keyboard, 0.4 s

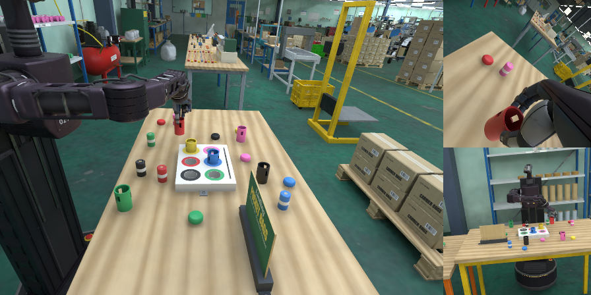R -142 374 890, 0 100 0, 7 0 100, 34, tips 13 14 104, 20 61 105, 5 60 105, -8 34 52, -17 33 47. Base. Camera 1343, 3 48 88, 100 -7 0

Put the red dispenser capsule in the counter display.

> d28 r35 s77 x15 ring 0 0 -1 little 0 -1 -1
